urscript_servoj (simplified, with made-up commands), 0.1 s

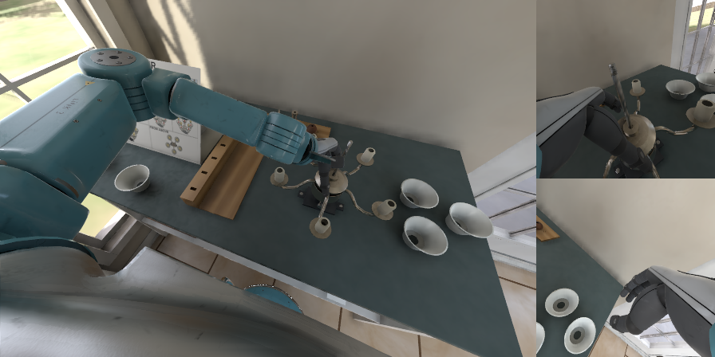R joints 105 73 -67 102 79 -83 28, 538 -400 307, 0 0 -100, 100 0 0, 38, tips 15 20 124, 21 73 125, 4 73 125. L joints 99 28 -99 121 40 -59 110, 476 -36 137, -5 -47 -88, -99 13 -1, 96, tips 15 12 123, 21 -106 124, 4 -107 125. Torso joints 225. Base. Head 20 56. Camera 170 25 507, 53 20 -83, 35 -94 0
right: servoj([1.8308, 1.2708, -1.1704, 1.7864, 1.3726, -1.4476, 0.4937])
right: rq_move(153)
right: set_thumb([0.015, 0.020, 0.124])
right: set_index([0.021, 0.073, 0.125])
right: set_middle([0.004, 0.073, 0.125])
left: servoj([1.7201, 0.4928, -1.7359, 2.1033, 0.6895, -1.0278, 1.9256])
left: rq_move(0)
left: set_thumb([0.015, 0.012, 0.123])
left: set_index([0.021, -0.106, 0.124])
left: set_middle([0.004, -0.107, 0.125])
set_torso([0.225])
set_base([0.000, 0.000, 0.0000])
set_head([0.3545, 0.9713])

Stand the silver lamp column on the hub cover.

right: servoj([1.8306, 1.2716, -1.1704, 1.7872, 1.3728, -1.4472, 0.4938])
right: set_thumb([0.016, 0.020, 0.124])
right: set_index([0.021, 0.072, 0.125])
left: servoj([1.7444, 0.4952, -1.7190, 2.1128, 0.7262, -1.0401, 1.9164])
left: set_thumb([0.015, 0.008, 0.124])
left: set_index([0.021, -0.097, 0.125])
left: set_middle([0.004, -0.103, 0.125])
